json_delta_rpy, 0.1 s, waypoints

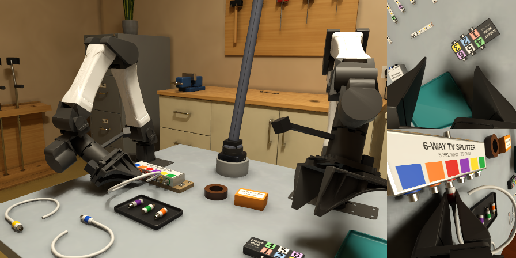R 236 -173 28, -26 75 -61, 5 64 77, 13. L 330 298 107, 46 -4 -89, -70 -63 -33, 75. Camera 851 405 354, -82 -53 -23, -54 84 0

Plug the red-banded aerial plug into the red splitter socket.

{"right": {"position": {"x": 1.3, "y": -0.4, "z": -0.7}, "rotation": {"roll": 0.1, "pitch": -0.7, "yaw": 0.2}, "grip": 0.32}, "left": {"position": {"x": 0.0, "y": -0.1, "z": 0.0}}}
